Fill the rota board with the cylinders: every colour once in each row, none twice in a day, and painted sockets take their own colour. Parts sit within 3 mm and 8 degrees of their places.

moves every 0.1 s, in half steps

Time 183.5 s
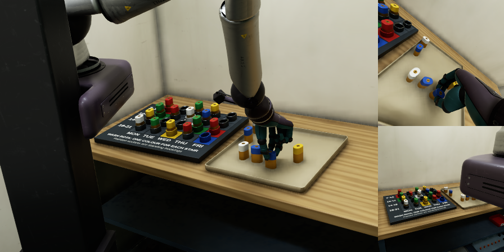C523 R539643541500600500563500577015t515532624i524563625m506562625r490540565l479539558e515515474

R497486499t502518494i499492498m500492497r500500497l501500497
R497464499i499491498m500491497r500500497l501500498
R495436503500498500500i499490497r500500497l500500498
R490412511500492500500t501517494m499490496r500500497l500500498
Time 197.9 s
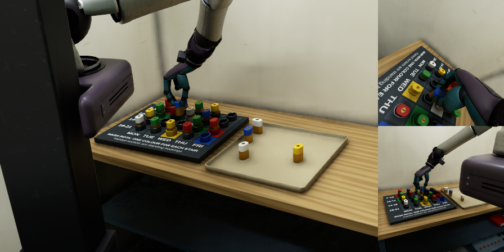C523 R481628611500600500416500554015t515532624i524562625m506563625r490543556l478542551e514526527

Rm500496498
Rt501510497
hold
R499500498
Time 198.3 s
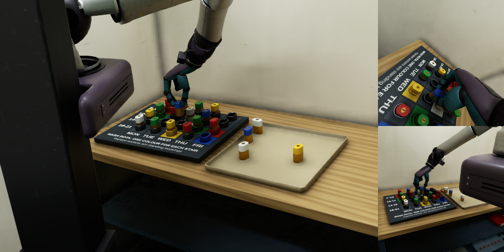C523 R481628611500600500416500554015t515532624i523562625m507563625r490543556l478542551e514526527

R499510498500502500500t502511497
R498522497
R498530497500502500500
R498532497
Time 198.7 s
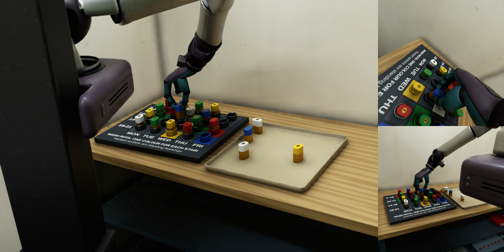C523 R481632610500600500416500555015t515532624i523562625m507563625r490543556l478542551e514529527

R499532498
R499530498
R499528498
R499526498
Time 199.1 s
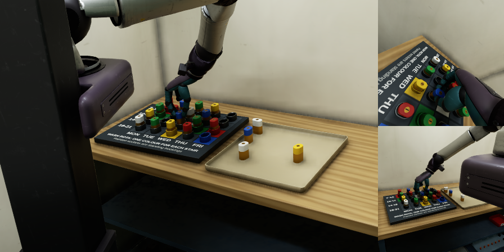C523 R481637610500600500417500555015t515532624i523562625m507563625r490543556l478542551e514533528

R499518498
hold
Rt501512496
Rt501513496i500493498
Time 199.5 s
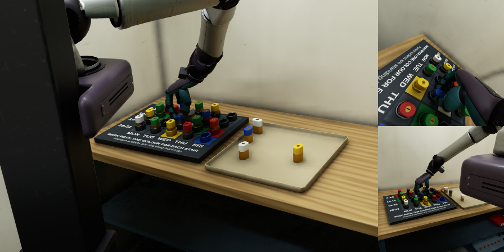C523 R481639610500600500417500555015t515532624i523562625m507562624r490543556l478542551e514534528

Rm499496499
Rt501510497i499495498m500497499
Rt500503499i499498499m500499499
R497500499t500499500i499501500m500501500
R497496499t500497500i500503500m500503500
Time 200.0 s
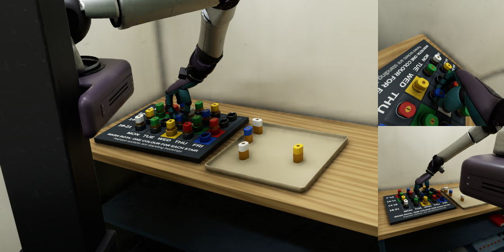C523 R481639610500600500417500555017t515531624i523562625m506563624r490543556l478542551e513535529

R499488498t500496500i500505500m500505500
R498470497m500504500
R503450493t500497500i500503500m500502500r500499501l500499501
R523440476500502500500r500499502
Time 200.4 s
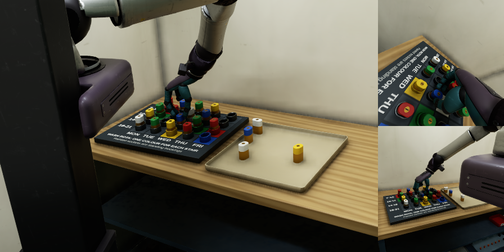C523 R481635610500600500417500555025t515527624i523567625m506567624r490543556l478541551e514531528

R551442456500504500500m500501501r500498506l501498505
R576458433500506500500t500499500r500499504l501499504
R591474419500508500500e523486410
R600488411500508500500r500498503l500500502e521498406
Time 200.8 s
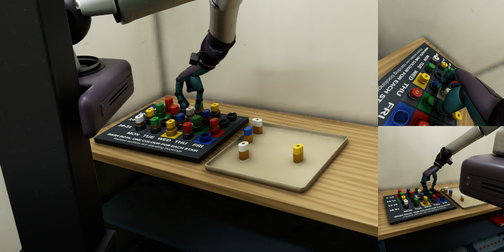C523 R492627601500600500418500558027t515526624i523568625m506568625r490541561l478540555e517525516

R602496410500508500500r500498503e517502407
R603498409500508500500r500499503l500500502e512506414
R603498409500510500500r500500502e508506419
R603498409500510500500l501500502e505508426
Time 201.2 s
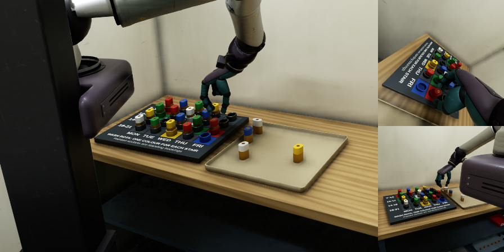C523 R511627585500600500422500562027t515526624i523568625m506568625r490539564l478539557e520526500

R602498410500508500500r500501501e502510428
R602498410499508498500r500501501
R602500410499508498500r500501501l500500501
R603500409497508499500
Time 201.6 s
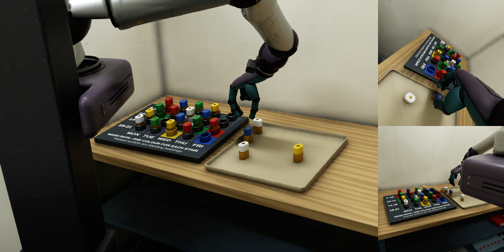C523 R529627570500600500425500566027t515526624i523568625m506568625r490540566l479539559e520527488

R602500410498508501500
R601500413500508500500
R598502415500508500500
R585512425499506498500
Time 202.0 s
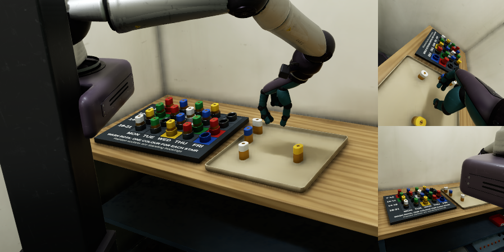C523 R548627555500600500428500570027t515526624i523568625m506568625r490540566l479539559e520531482

R566522440499504498500
R544532461
R524536478500502500500
R508532490
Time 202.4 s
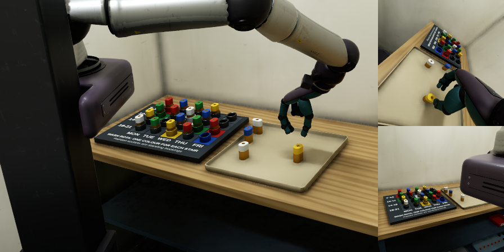C523 R557632546500600500430500571027t515526624i523568625m506568625r490540566l479539559e520537482

R501522497
R497512499
hold
hold
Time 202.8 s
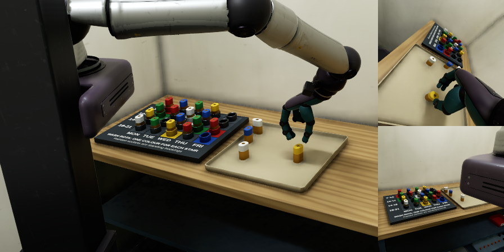C523 R558635546500600500430500571027t515526624i523568625m506568625r490540566l479539559e520539482

hold
R499510498
R499522498
R497530499e499532503
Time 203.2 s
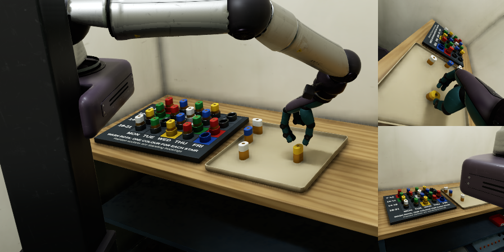C523 R558638546500600500430500571027t515526624i523568625m506568625r490540566l479539559e520541483

R497530499e498526504
R497526499e499524506
R499520498
R497514499
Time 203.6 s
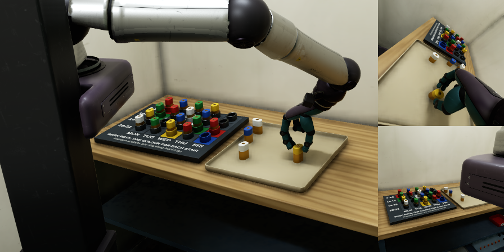C523 R558642546500600500430500571027t515526624i523568625m506568625r490540566l479539559e520545484

hold
hold
hold
Rt500504500i500496500m500495500
hold
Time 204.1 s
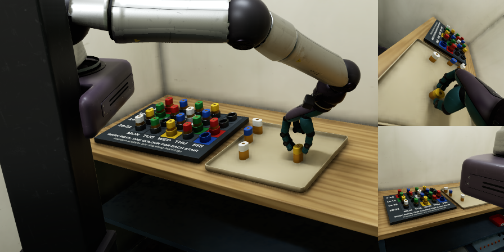C523 R558643546500600500430500571023t515527624i523566625m506566625r490540566l479539559e520546484

Rt500504500m500495500
Rt500504500i500496500m500496500
Ri500496500
Ri500499500m500498499
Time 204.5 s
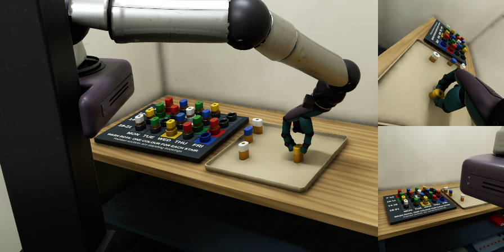C523 R558643546500600500430500571017t515530624i524562625m506562626r490540566l479539559e520546484

Rt501510497i499497499m500495498r500500498l500500498
Rt502517494i499494497m499492496r500500497
R497494499l501500497
R497478499t501516495i499492498m499490497r500500497
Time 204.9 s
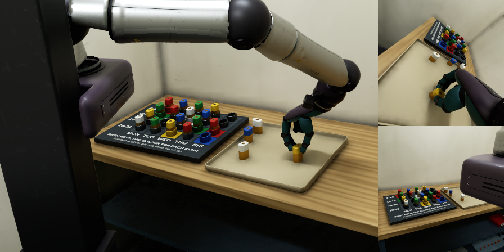C523 R558643546500600500430500571014t516533624i523563625m506562625r490540563l479539557e520546484

R497454499t501518494i499490497m500490496r500500497l501501498
R495426503m500489496l501501498
R487410513500498500500i499491497m500490496r500500497l500500498
R470412538500494500500t501517495l500500498
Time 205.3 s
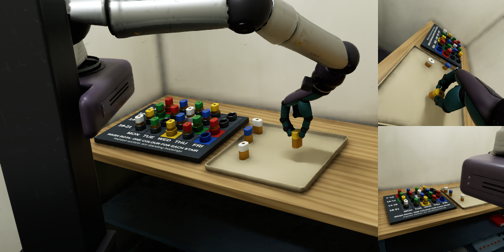C523 R557630547500600500430500571014t516532624i524562625m506561625r490540560l479540554e520538482

R450430563500492500500t500516495i499492498m499491496r500501497l500500498
R434454587500490500500t500515495i499493498m499492496l500501498
R426474596500490500500t500514495i499494498r500501498l500501498e504482540
R421486604500488500500t501513496m500493497r500501498e505494553
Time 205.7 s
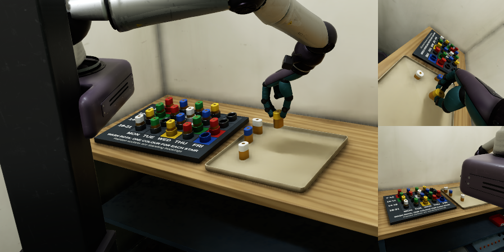C523 R548623560500600500426500567014t515532624i524562625m506561625r490541557l478541552e520529486

R421492604500488500500l500501499e503498557
R420494605502488499500r499501499e502494567
R420496602502488499500t501514496r499502499
R419496603500488500500
